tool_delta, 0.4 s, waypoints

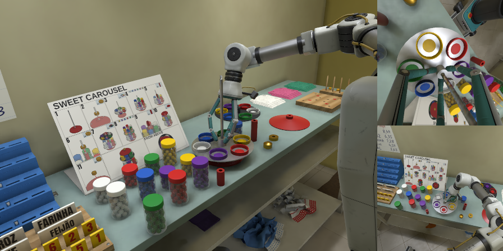R 89 460 893, -22 93 -30, -56 -37 -74, 26, tips 0 -16 198, 19 12 200, -16 11 200. Base. Camera 527, -3 41 91, 100 6 0

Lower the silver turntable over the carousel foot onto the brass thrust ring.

R500505479500501499520t500485501i510506499m489505499 B500500500
